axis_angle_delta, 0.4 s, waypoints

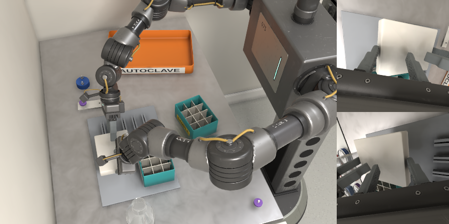R 671 42 121, 12 54 -83, 10 -84 -53, 58. L 665 151 118, 26 -39 -88, -9 -92 38, 57. Camera 657 810 1174, -15 -61 -78, -97 23 0

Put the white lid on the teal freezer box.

right position: -6.5 2.2 4.2; rotation: 0.90 0.19 0.39 0.7; gripper: 5.6
left position: -6.5 1.6 4.1; rotation: -0.97 0.25 0.00 0.5; gripper: 5.6
